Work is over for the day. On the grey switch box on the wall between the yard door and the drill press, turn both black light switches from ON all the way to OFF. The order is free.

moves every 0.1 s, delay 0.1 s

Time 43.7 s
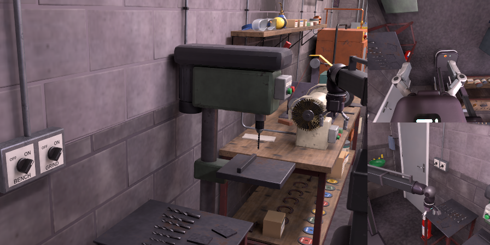C514 R635599629500600500590500456070e636550604

hold
R496500498
R489500495501498500500
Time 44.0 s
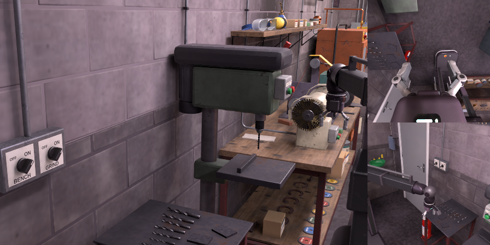C514 R635599629500600500590500456070e635550604

R475500493503496500500
R460499492507495500500
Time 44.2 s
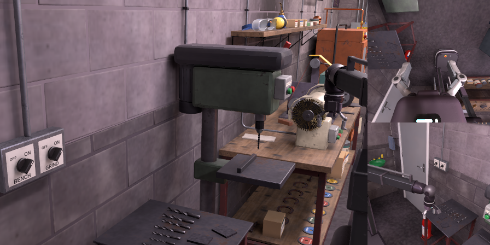C514 R632599627500600502590501457070e634550603

R450498494511494500500
R445497498514494501500
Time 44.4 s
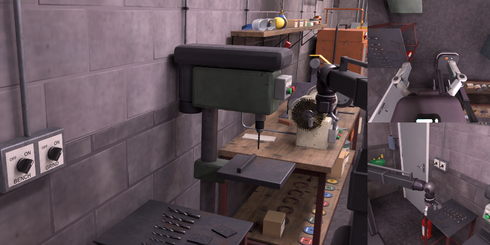C514 R622599625499600508592504461070e626550599

R445495501516494502500
R445494501516494503500
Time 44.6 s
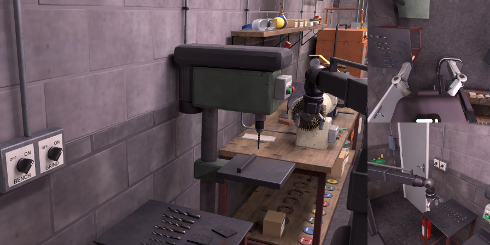C514 R610598625498598519594508466070e616550593

R445493498514494504500
R446493494512494504500
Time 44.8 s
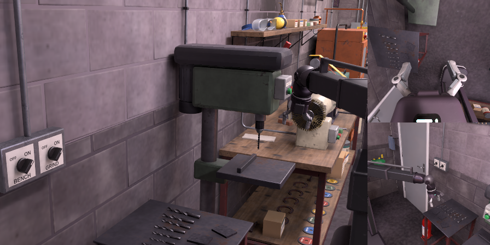C514 R597597625494595530595514472070e606550587

R446494489509494503500
R447496483505493503500
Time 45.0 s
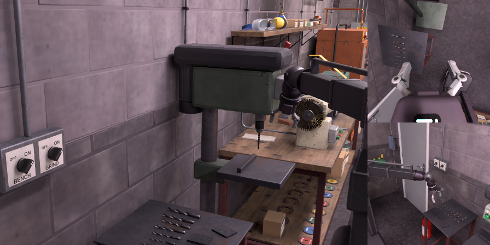C514 R585595623490592537596519478070e598550582

R449498479502493502500
R451500476500494501500
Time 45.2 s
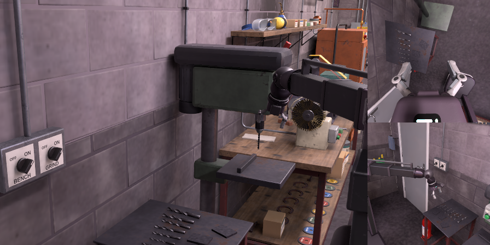C514 R574595619487591539596521483070e589550577

R450500475499494501500
R450500475499494502500
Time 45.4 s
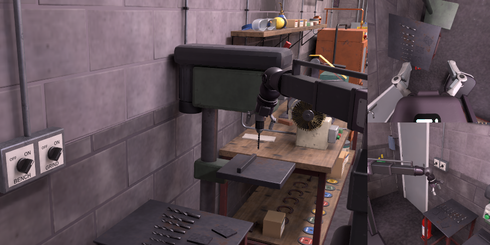C514 R563595613485591539597521488070e580550572

R451500475499494502500
R451500475499494501500
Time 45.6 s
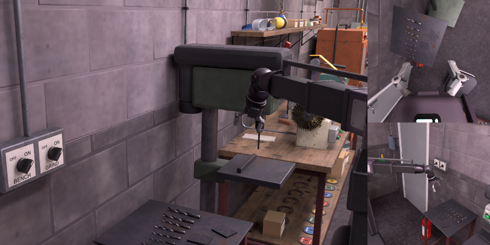C514 R552595607482591537597522492070e572550568

R451500475499494501500
R450500475499494501500
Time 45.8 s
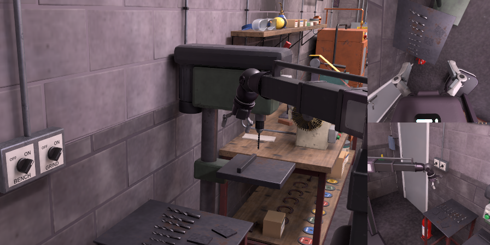C514 R541595602480591536597523496070e563550563

R451500475499494501500
R451500474499494501500
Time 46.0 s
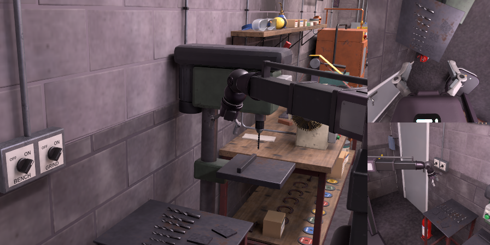C514 R530595596478591534597523500070e555550559

R451500474499494502500
R451499475499494502500
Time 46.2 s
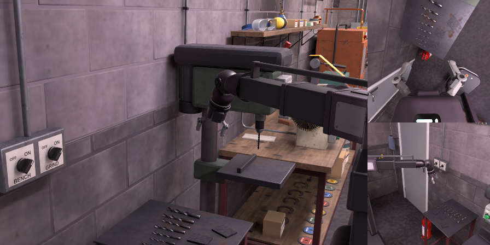C514 R519595590476591533597524505070e546550554

R451500475500494501500
R451500474500494501500
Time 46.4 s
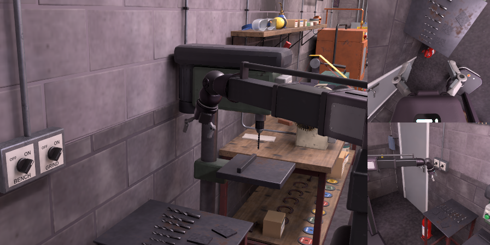C514 R508595584473591531596525509070e538550550

R451500474499494501500
R452500474499494502500
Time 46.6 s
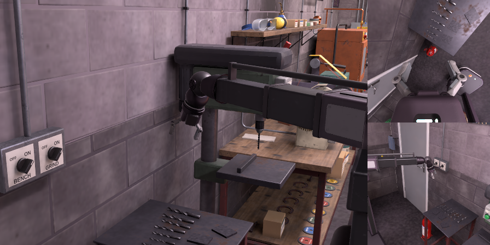C514 R497595578472591530596525513070e529550545

R452499474499494502500
R451499473499494501500
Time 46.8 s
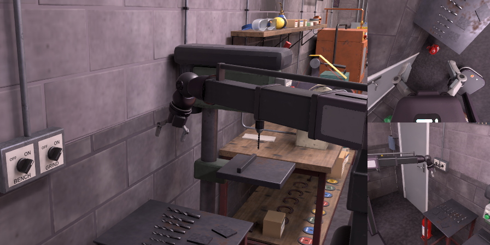C514 R487595572469591528595527517070e520551541

R451499473499494501500
R451500473499494501500
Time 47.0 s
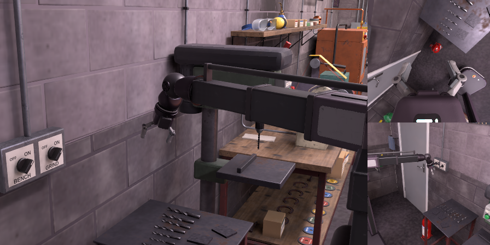C514 R476595566468591526594527521070e511550537

R452500474499494502500
R452499474499493502500
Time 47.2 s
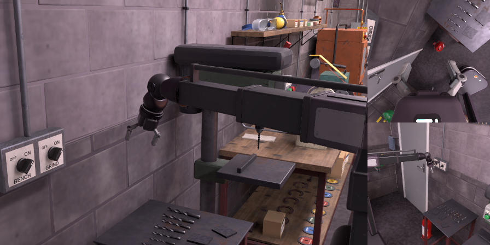C514 R465595560466591524593528525070e502550533

R453499474500494501500
R454499475500494501500
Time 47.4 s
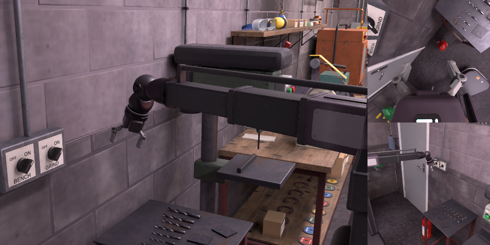C514 R454595554464591522591529530070e493550529

R463500479499495501500
R476500486499497501500
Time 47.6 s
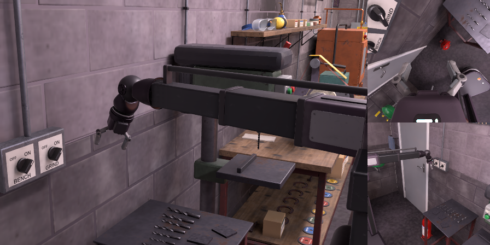C514 R445595548463591520589529534070e485550525

R488500493
R496500497500499501500
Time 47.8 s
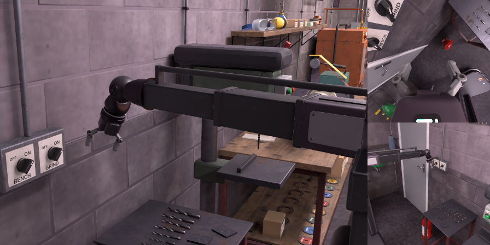C514 R440595546462591519589530535070e480550523

hold
hold
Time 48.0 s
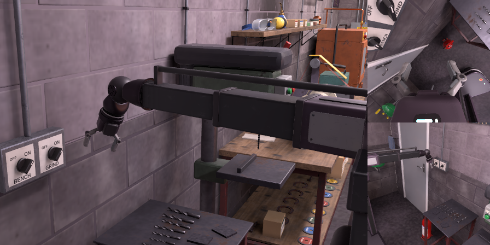C514 R440595545462590519589530535070e479551522

R500499501
R500501501
R500505500e500505500
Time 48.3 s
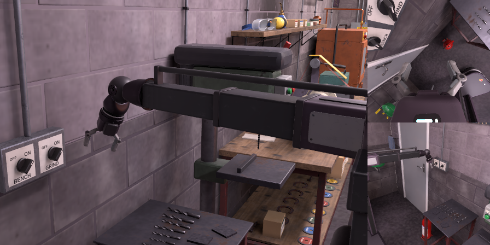C514 R440595546461590519588530535070e479550522

R500510500e500510500
R500516500e500516500
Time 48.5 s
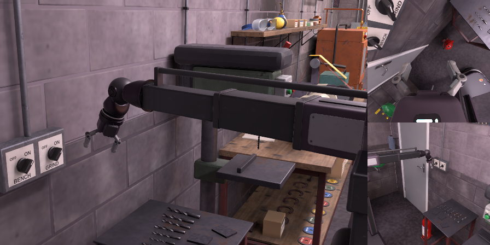C514 R440596545461590519588530535070e479551522

R500520500e500520500
R500524500e499521501
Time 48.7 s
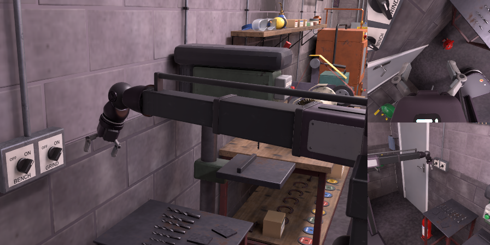C514 R440600545461590519588530535070e479555522

R500528500e497522502
R500528500e498522502
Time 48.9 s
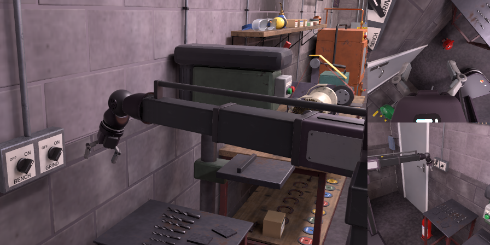C514 R440605545462591519589530535070e479560522

R500528500e499521501
R501527500e500522500
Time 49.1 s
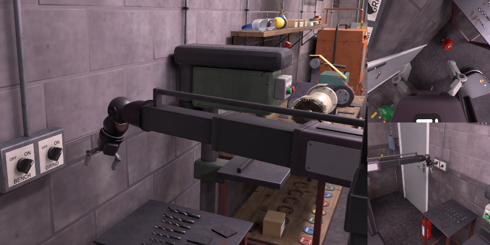C514 R440610545463591518589529535070e478565522

R501526500e500521500
R500527501e499521501
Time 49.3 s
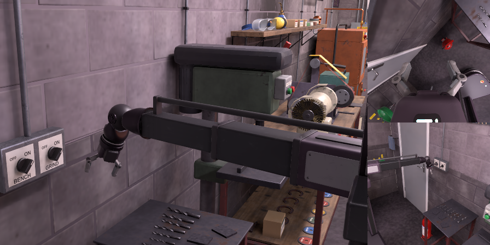C514 R440615545463591518589529535070e478570522

R500528501e499522501
R500527500e499522500
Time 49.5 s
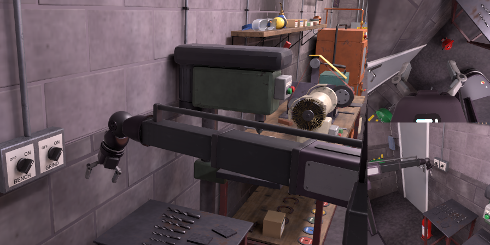C514 R440620546463591518589529535070e478575523

R500526500e500521500
R500527500e499522500
